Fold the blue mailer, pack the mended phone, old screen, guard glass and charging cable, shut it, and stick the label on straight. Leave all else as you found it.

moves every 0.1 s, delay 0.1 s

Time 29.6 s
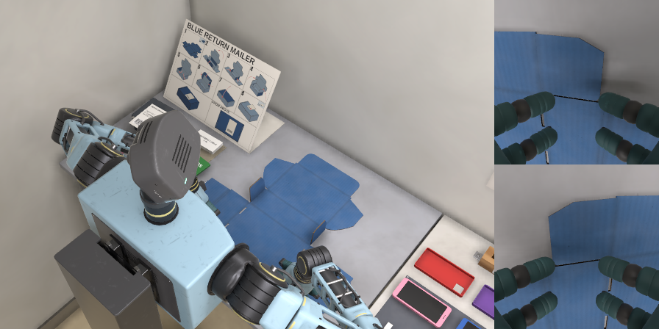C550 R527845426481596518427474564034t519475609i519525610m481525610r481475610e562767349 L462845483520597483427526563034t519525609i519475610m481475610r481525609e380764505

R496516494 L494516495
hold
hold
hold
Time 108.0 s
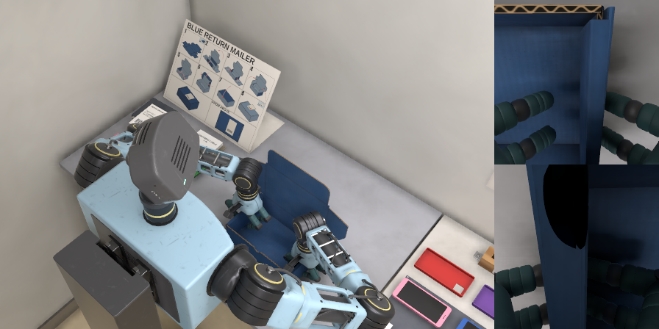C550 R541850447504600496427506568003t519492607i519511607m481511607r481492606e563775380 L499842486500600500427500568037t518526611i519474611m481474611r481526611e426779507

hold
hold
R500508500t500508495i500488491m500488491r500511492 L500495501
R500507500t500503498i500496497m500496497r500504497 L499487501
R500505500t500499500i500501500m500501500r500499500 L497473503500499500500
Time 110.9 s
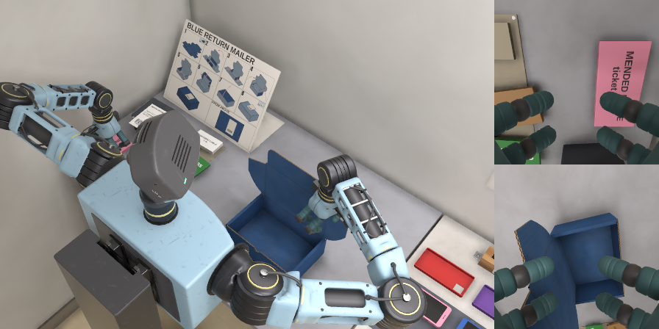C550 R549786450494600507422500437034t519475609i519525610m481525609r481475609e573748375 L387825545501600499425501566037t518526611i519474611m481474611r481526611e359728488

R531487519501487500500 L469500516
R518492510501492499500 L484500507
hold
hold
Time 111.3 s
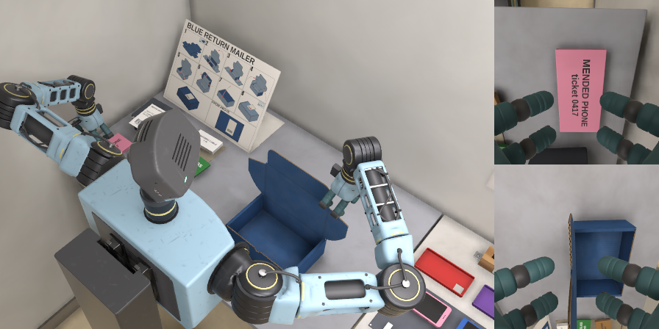C550 R559782457492599507433499426034t519475609i519525610m481525609r481475609e573747380 L377825551500600500424500565037t518526611i519474611m481474611r481526611e359728489

L500499499
hold
hold
hold
hold
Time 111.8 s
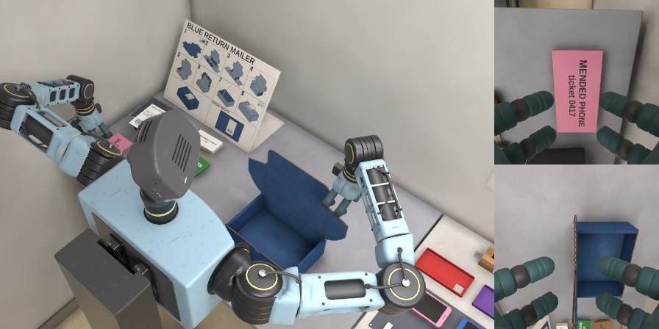C550 R559782457493599507433500426034t519475609i519525610m481525609r481475609e573747380 L377825551500600500424500565037t518526611i519474611m481474611r481526611e359728489

R501500497 L500498497
R501500496
L500498497
hold
hold
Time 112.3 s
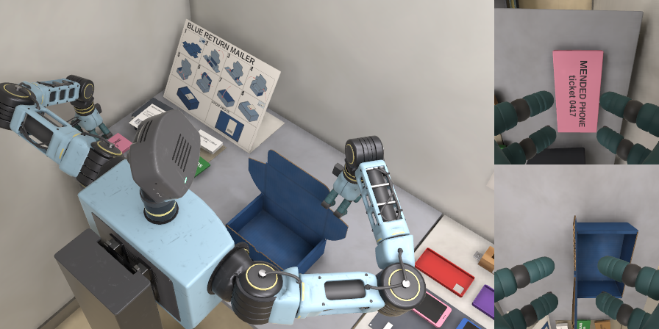C550 R559782456493599507433500426034t519475609i519525610m481525609r481475609e573747379 L377825551500600500424500565037t518526611i519474611m481474611r481526611e359728488

hold
Lt500501501m500499501r500501501
Lt500507508i500493508m500493508r500507508
Lt500519517i500480517m500480517r500520517
Lt500532519i500467519m500468519r500532519
Lt500531512i500471514m500471514r500528514
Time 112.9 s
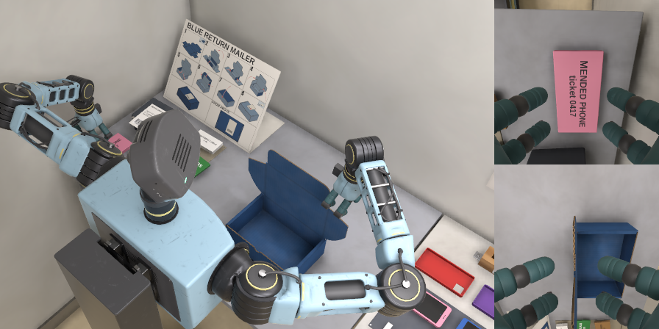C550 R559782456493599507433500426034t519475609i519525610m481525609r481475609e573747379 L377825551500600500424500565073t519545627i519457626m481457626r481544626e359728488

Li500477505m500477505r500523505
Lt500509500
hold
Lr500502500
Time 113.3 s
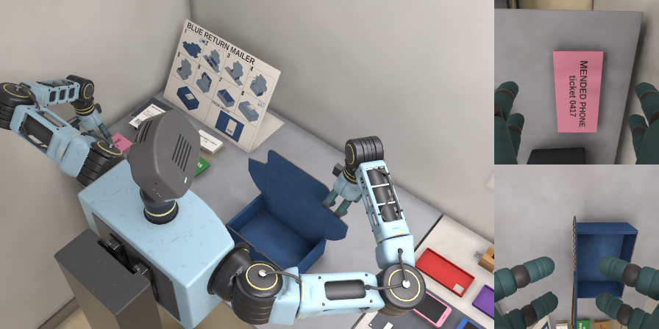C550 R559782456493599507433500426034t519475609i519525610m481525609r481475609e573747379 L377825551500600500424500565112t519566631i519434631m481434631r481566631e359728488

Rt500500501i500501501m500501502r500499502
Rt500493509i500507509m500507510r500493510
Rt500480518i500521518m500521519r500479519
Rt500468520i500534520m500534520r500466520
Rt500469513i500530514m500530514r500470514
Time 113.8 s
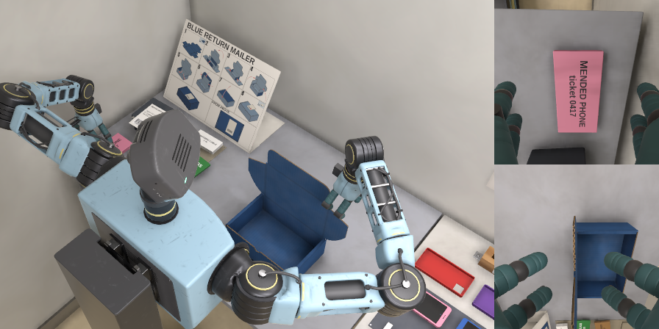C550 R559782456493599507433500426071t519456627i519543626m481543626r481457626e573747379 L377825551500600500424500565112t519566631i519433631m481433631r481566631e359728488

Ri500524505m500523505r500477505
Rt500490500i500512500
hold
hold
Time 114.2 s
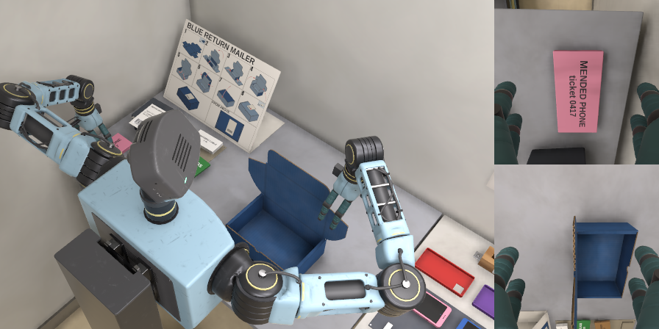C550 R559782456493599507433500426112t519435631i519565631m481565631r481435631e573747379 L377825551500600500424500565112t519566631i519433631m481433631r481566631e359728488

Rt500508500i500492500m500492500r500508500 L505512506t500491500i500509500m500509500r500491500
Rt500512500i500488500m500488500r500512500 L511525513t500488500i500512500m500512500r500488500
Ri500488500 L515535519t500489500i500511500
Rt500510499i500489499m500490499r500510499 L515537519t500498500i500504501m500504501r500496501
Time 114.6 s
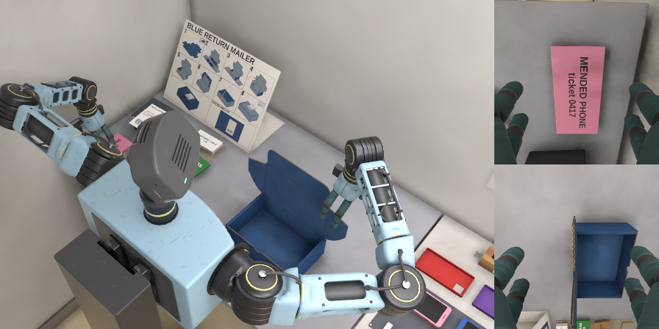C550 R559782456493599507433500426094t519445632i519555631m481556632r481444632e573747379 L379831554500600500424500565096t519555632i519444632m481444632r481556632e361733493

Rt500511500i500489500m500490500r500510500 L510534513t500488501i500519502m500519502r500481502
Rt500511500i500488500m500489500r500511500 L506530506t500497501i500505501m500505501r500495501
Rt500512500i500488500m500489500r500511500 L502526501t500487500i500519500m500519500r500481500
Rt500511500i500488500m500489500r500511500 L500523499t500505499i500493498m500493498r500507498
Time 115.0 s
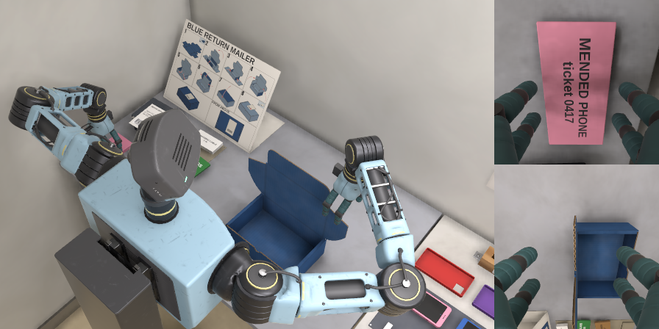C550 R559782457493599507433500426069t519458631i519543631m481544631r481456631e573747379 L382841558500600499424500565078t519548633i519455633m481454633r481545633e365741498

Rt500511500i500488500m500489500r500511500 L500516498m500492498r500508498
Rt500512500i500488500m500489500r500511500 L500510498i500488498m500488498r500512498
Rt500512500i500488500m500488500r500512500 Lt500503499
Rt500505500i500495500m500488500r500512500 Li500498499m500498499r500502499
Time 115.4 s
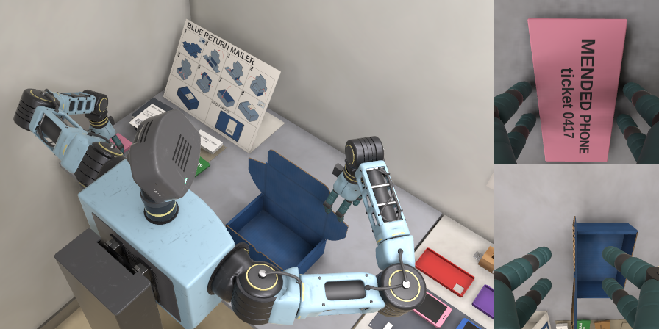C550 R559782457493599507433500426041t519472631i519529631m481532632r481468632e573747379 L382846558500600500424500565090t519553631i519447631m481447631r481553631e367743500

Rt500505500i500495500m500494500r500506500
Rt500501500i500499500
Rt500507498i500491498m500493498r500507498 L500498499
Rt500502499i500498499m500497499r500503499 Lt500495500i500506500m500506500r500494500
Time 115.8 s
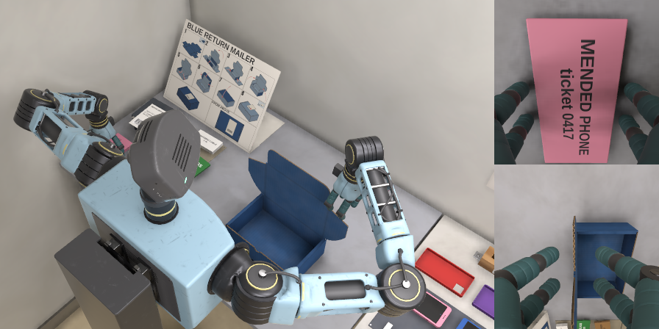C550 R559782456493599507433500426032t519477631i519525631m481525631r481475631e573747379 L382846558500600500424500565091t519554631i519447631m481447631r481553631e367743500

Rt500501500i500498500m500498500r500502500
Rt500498501 Lt500495500i500506500m500506500
Lt500495500i500506500m500506500r500494500
Lt500495500i500506500m500506500r500494500
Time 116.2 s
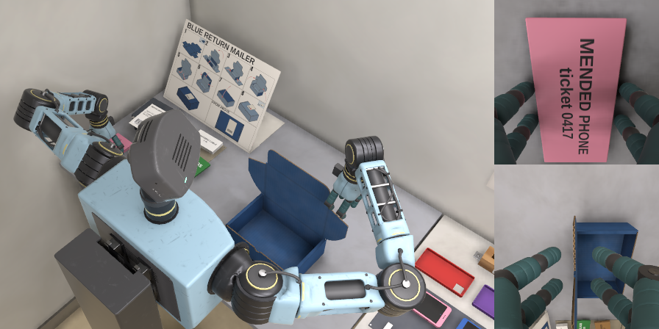C550 R559782457493599507433500426029t519477631i519523631m481523631r481477631e573747379 L382846558500600500424500565079t519548631i519453631m481453631r481547631e367743500

Lt500495500i500506500m500506500r500494500
Lt500495500i500500501m500501500r500499500
Lt500497500i500506500m500506500r500494500
Lt500494500i500512500m500511500r500489500
Lt500491500i500517499m500517500r500484500
hold
Lt500491500m500515500
hold
L500495499
L500490499500499499500
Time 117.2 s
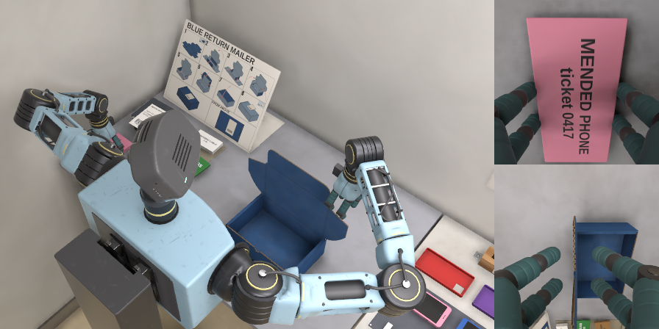C550 R559782456493599507433500426030t519477631i519523631m481523631r481477631e573747379 L382846558500600500424500565072t519544631i519456631m481456631r481544631e367743500

L500481499
L500471499
L500460499
L501452498
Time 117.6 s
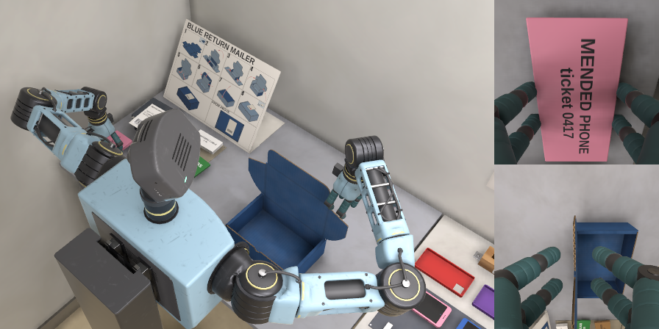C550 R559782457493599507433500426030t519477631i519523631m481523631r481477631e573747379 L382840558500600500423500564072t519544631i519456631m481456631r481544631e364739497

L503447497500501500500
L507448494500504500500
L519457486500510500500e490484484
L532470477500516500500e492489487
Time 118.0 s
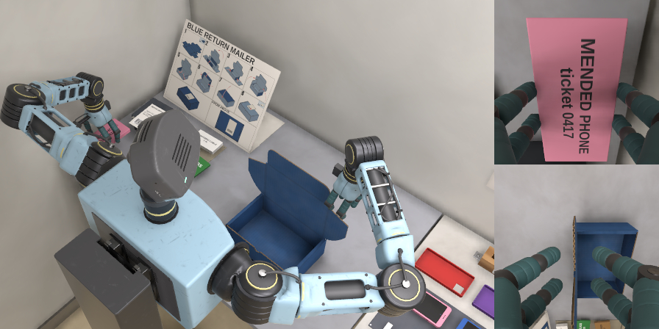C550 R559782456493599507433500426030t519477631i519523631m481523631r481477631e573747379 L383824557500600501425500566072t519544631i519456631m481456631r481544631e361731492

L547483468500523500500
L557492461500528500500
L563498457499532500500
L565500456499533499500
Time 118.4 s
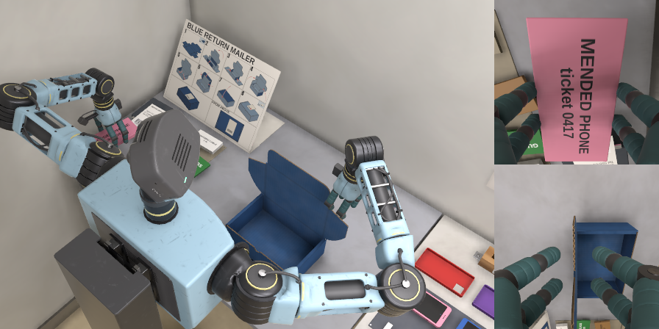C550 R559782456493599507433500426030t519477631i519523631m481523631r481477631e573747379 L397819548500600501444499583072t519544631i519456631m481456631r481544631e359729490

L566501455499533499500
L566501455499533499500
L565501454499533499500
L565501455500533499500
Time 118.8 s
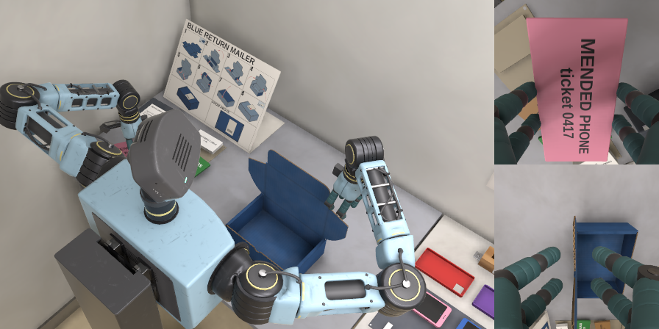C550 R559782456493599507433500426030t519477631i519523631m481523631r481477631e573747379 L418819534500600500477500597072t519544631i519456631m481456631r481544631e362733494

L565501455500533499500
L565501455500533500500
L565501456500533500500
L565501456500532499500
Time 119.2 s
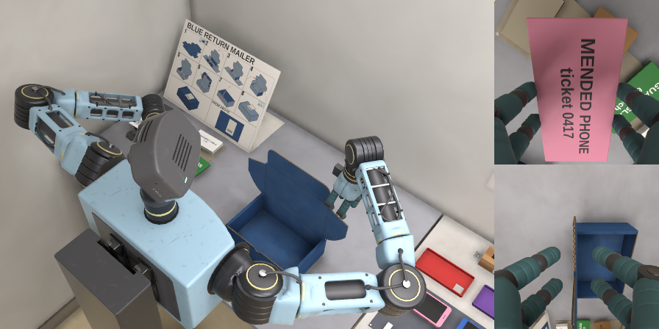C550 R559782456493599507433500426030t519477631i519523631m481523631r481477631e573747379 L439820520500600500514500599072t519544631i519456631m481456631r481544631e370744503

L565500456499530499500e550544528
L565500455499527499500e557541526
L565500455500521499500e564540522
L564500455500515499500
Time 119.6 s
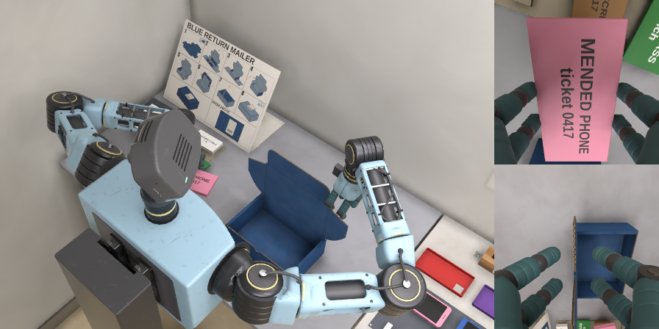C550 R560782456493599507433500426030t519477631i519523631m481523631r481477631e573747379 L461821506500600499546501589072t519544631i519456631m481456631r481544631e387758512

L564500455500511499500
L564500455500508499500
L564500455500507499500
L564500455500507499500
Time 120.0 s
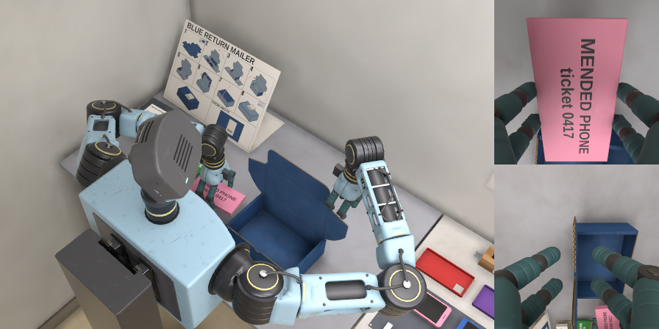C550 R560782456493599507433500426030t519477631i519523631m481523631r481477631e573747379 L482821492500600499557501582072t519544631i519456631m481456631r481544631e411769514

L564500454500507499500
L563500455500506499500
L561499456500506499500
L557499459500506499500
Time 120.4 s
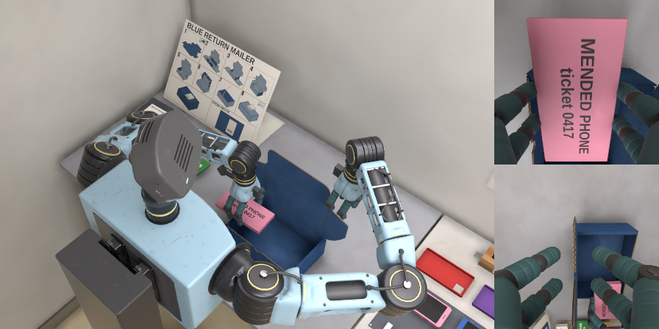C550 R560782456493599507433500426030t519477631i519523631m481523631r481477631e573747379 L502822478500600499563501578072t519544631i519456631m481456631r481544631e436773508

L546499467500505499500
L533500476
L518499487
L508499494
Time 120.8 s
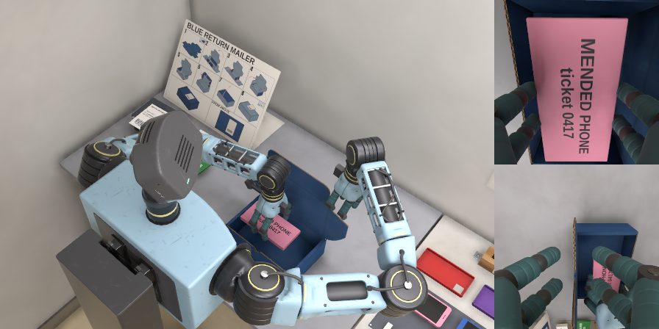C550 R560782456493599507433500426030t519477631i519523631m481523631r481477631e573747379 L517822468499600499567501575072t519544631i519456631m481456631r481544631e450773501

hold
L499499500500500499500
hold
hold
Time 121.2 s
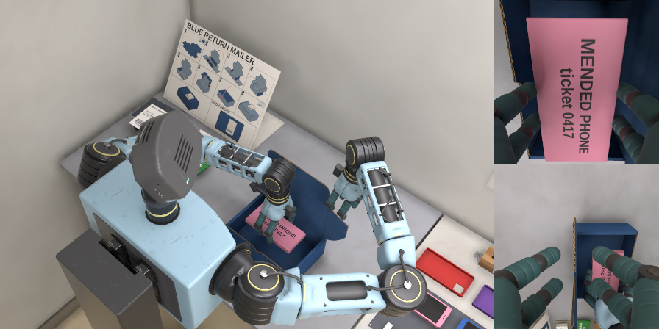C550 R560782456493599507433500426030t519477631i519523631m481523631r481477631e573747379 L519822467500600499567500575072t519544631i519456631m481456631r481544631e450773501

L499513501501501500500
L499526502
L498538502
L498542501
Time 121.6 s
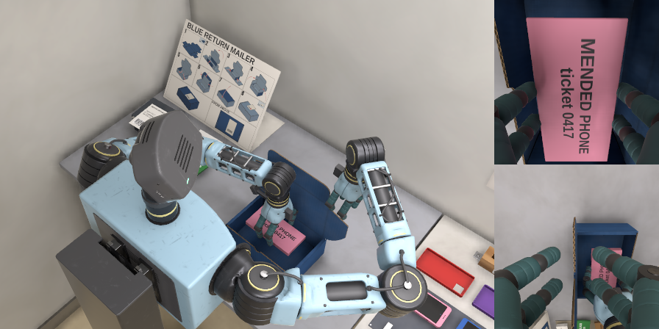C550 R560782456493599507433500426030t519477631i519523631m481523631r481477631e573747379 L519828467500600500567500574072t519544631i519456631m481456631r481544631e450775500

L498542500
L498540500
L498532500
L498523500
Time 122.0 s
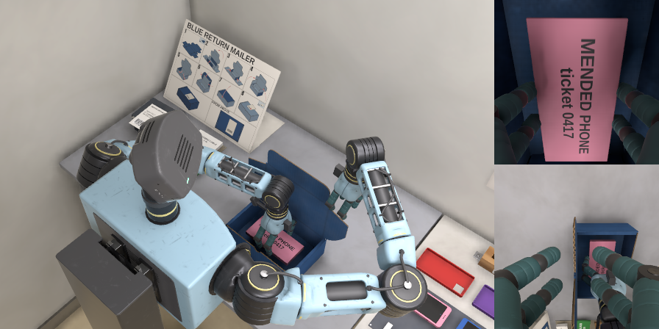C550 R560782456493599507433500426030t519477631i519523631m481523631r481477631e573747379 L519842468500600500567500574072t519544631i519456631m481456631r481544631e449779497

L498513500
hold
hold
hold
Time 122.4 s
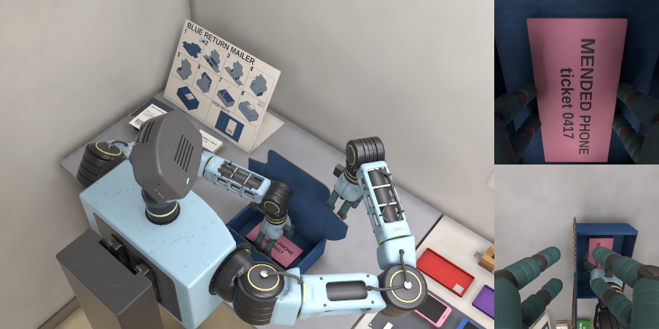C550 R560782456493599507433500426030t519477631i519523631m481523631r481477631e573747379 L519845468500600500567500574073t519545631i519455631m481455631r481545631e448780497

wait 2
L499500500t500495500i500508500m500507500r500492500
Lt500501500i500501500m500501500r500501500
Lt500502500i500498500m500498500r500502500
Lt500504500i500496500m500496500r500504500
Lt500510500i500490500m500490500r500510500
Lt500511500i500489500m500489500r500511500
Lt500507500i500492500m500492500r500508500
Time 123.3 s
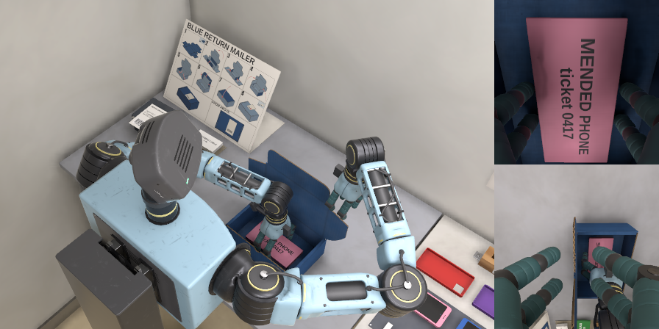C550 R560782456493599507433500426030t519477631i519523631m481523631r481477631e573747379 L519845468500600500567500574090t519554631i519447631m481447631r481553631e448780497

Lr500503500
Li500499500m500499500
hold
L499498500
L499497500
L499492500
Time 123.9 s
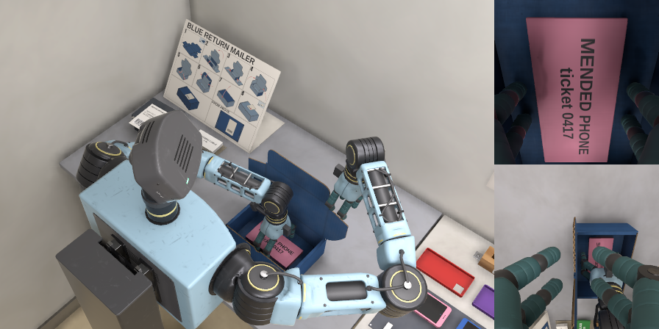C550 R560782456493599507433500426030t519477631i519523631m481523631r481477631e573747379 L519845468500600500567500574096t519556631i519444631m481444631r481556631e448780497

L498486500
L497475499
L494463499
L488455501
